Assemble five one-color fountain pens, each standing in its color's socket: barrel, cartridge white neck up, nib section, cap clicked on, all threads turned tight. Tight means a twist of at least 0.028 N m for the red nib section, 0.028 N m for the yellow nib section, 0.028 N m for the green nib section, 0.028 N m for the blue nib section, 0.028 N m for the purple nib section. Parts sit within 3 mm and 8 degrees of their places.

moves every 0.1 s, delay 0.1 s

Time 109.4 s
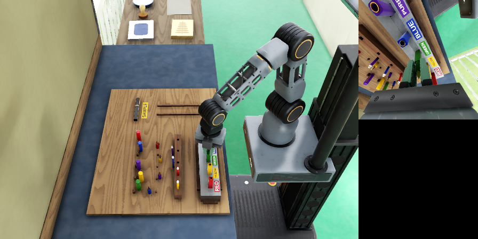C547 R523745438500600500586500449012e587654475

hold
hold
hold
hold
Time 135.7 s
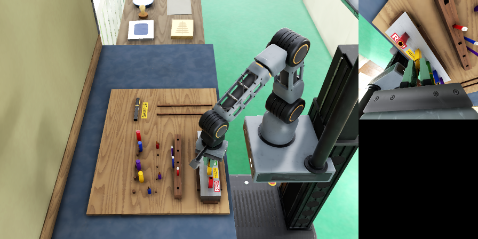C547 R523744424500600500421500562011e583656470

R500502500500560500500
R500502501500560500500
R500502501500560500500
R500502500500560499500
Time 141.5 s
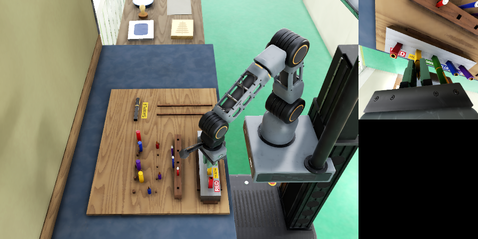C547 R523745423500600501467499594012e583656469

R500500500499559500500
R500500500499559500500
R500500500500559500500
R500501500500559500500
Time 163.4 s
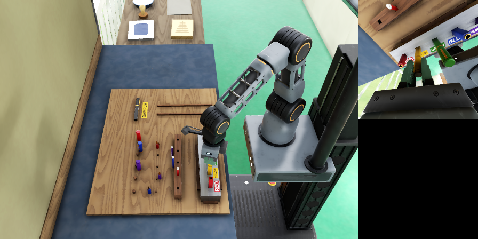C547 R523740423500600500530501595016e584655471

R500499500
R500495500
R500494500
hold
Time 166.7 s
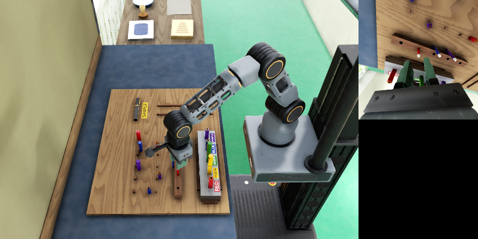C547 R494746424500600501445500583027e563665462

hold
hold
hold
hold
R500508500
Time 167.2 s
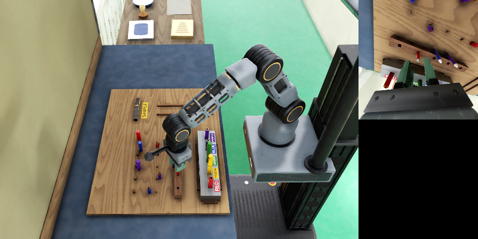C547 R494748424500600501444500583027e563665462

R500515501
R500515501
R500511500
R501506500
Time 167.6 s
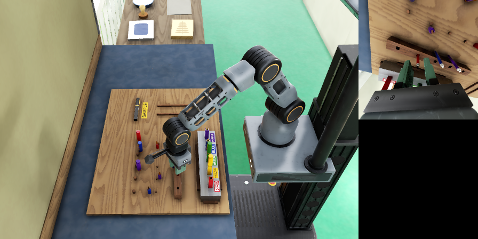C547 R494753424500600501444500583027e561667461

R500503500
hold
R500500500500500501479
hold
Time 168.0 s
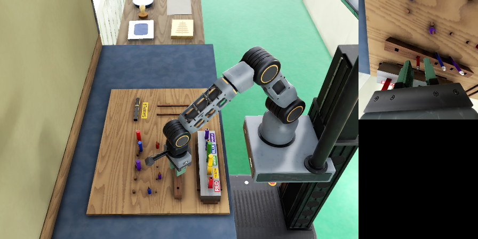C547 R494755424500600501444500583027e561667461

hold
hold
hold
hold
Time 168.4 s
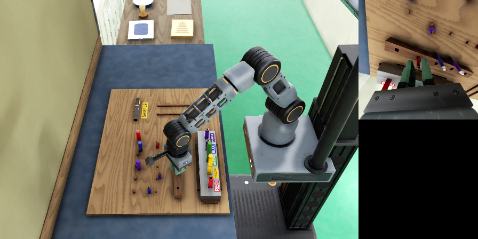C547 R494754424499600501444499583008e561667461

hold
hold
R500499500500500500497
hold
R500500500
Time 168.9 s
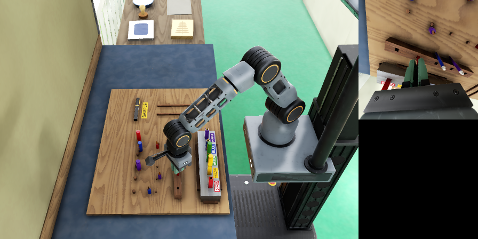C547 R494754424499600501444499583006e561666461

hold
hold
R500500500500500500505
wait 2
R500487500
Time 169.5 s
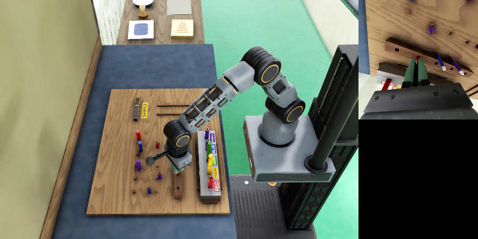C547 R494754424499600501444499583006e561667461

R501473500500499500500
R507464497500492500500
R515463493500483499500
R524465488500474499500
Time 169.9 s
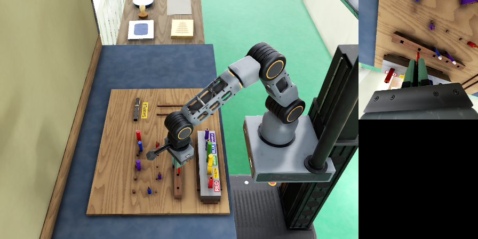C547 R497740422500600500434499575006e567663463

R531470485500468499500
R536475483500465500500
R537480483500466499500
R536485483500469499500
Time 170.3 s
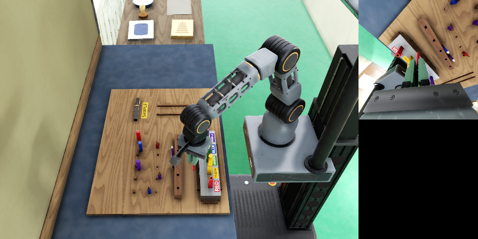C547 R512729415500600500406500534006e578658465

R533491484500474499500
R524499489500485500500
R513506494500494500500
R505506498
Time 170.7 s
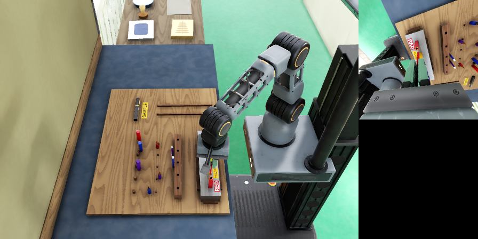C547 R523728410500600501400500509006e583657466

hold
hold
hold
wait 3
R499505499499500500500
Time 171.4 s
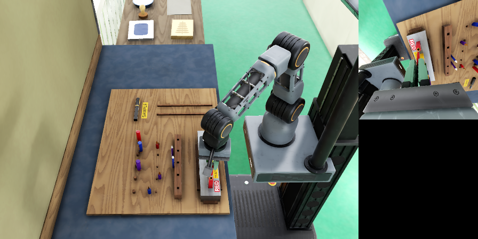C547 R523728410500600501400500509006e583657466

R499511499
R499513499
R500512500
R500516500
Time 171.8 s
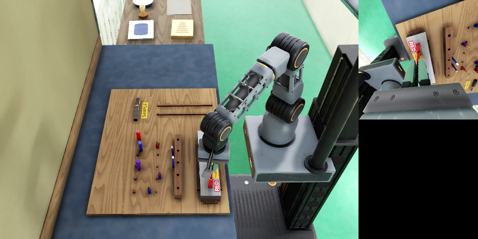C547 R523733409500600500400500509006e582657465

R500522500
R500524500
R500522500
R500518500
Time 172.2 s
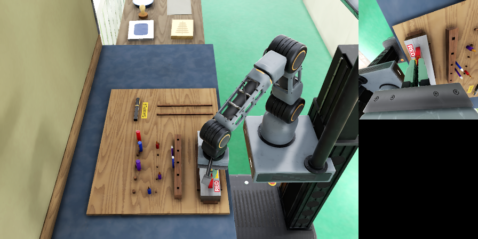C547 R523742409500600500400500509006e579658463

R500512500500500500521
R500506500
hold
hold
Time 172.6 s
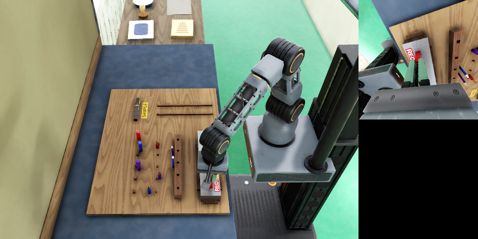C547 R523747409500600500400500509007e578659462

hold
hold
hold
hold
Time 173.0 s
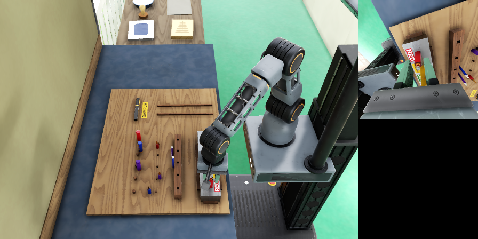C547 R523747409500600500400500509027e578659462

R500486501
R499472502
R491465510500496500500
R481465520500492500500
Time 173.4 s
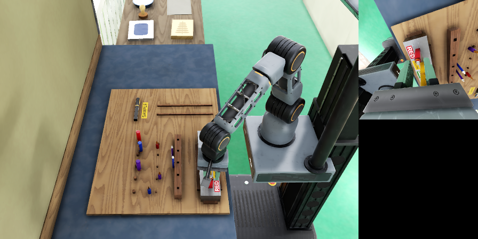C547 R522739410500600500400500508027e580657465

R471473530500487500500
R465485537500483500500
R461496540500481500500
R461502540500480500500
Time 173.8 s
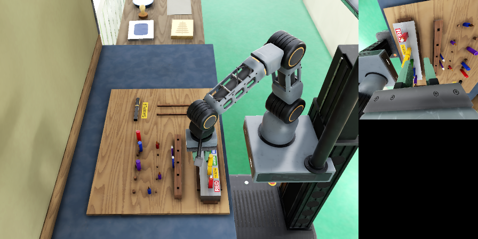C547 R509729424501600499401500486027e577657469

R461507540501480500500
R461511540501481501500
R462516540500481501500
R463520539500480501500
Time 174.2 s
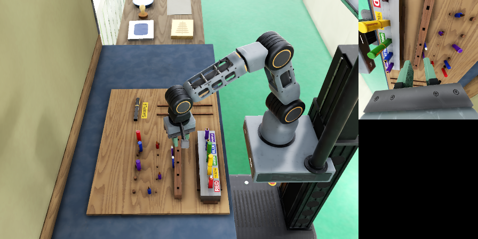C547 R492732442501600500409500458027e568661471

R465526536501480501500
R467531533501482500500
R473537528500485500500
R480540521500488501500
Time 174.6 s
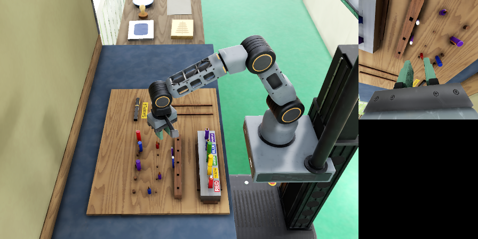C547 R478744457501600500424501434027e555667474

R488533512500493501500
R495524504
R499513501
hold
